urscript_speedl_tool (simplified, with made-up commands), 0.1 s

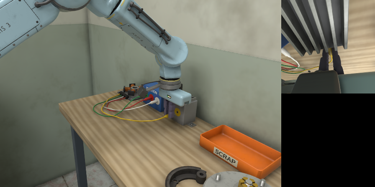R 93 332 651, 1 100 0, 57 -1 -82, 10. Camera 1230, 0 38 93, 100 -1 0

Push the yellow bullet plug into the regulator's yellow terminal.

speedl(in_tool([0.050, -0.001, -0.009, 0.00, 0.00, 0.00]), a=5)
rq_move(255)
